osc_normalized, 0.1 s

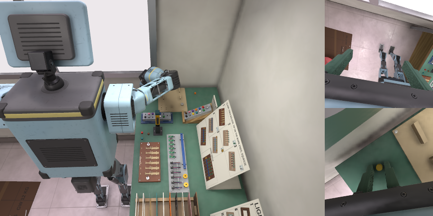R 516 -343 20, 25 -9 -96, -35 -94 0, 24. L 418 261 475, 0 0 -100, 0 -100 0, 110. Base. Camera -574 -401 1146, 63 -2 -77, -3 -100 0

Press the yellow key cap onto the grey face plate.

[0.000, 0.000, -0.008, 0.000, 0.000, 0.000, 0.57, 0.000, 0.000, 0.000, 0.000, 0.000, 0.000, -1.00, 0.000, 0.000, 0.000]
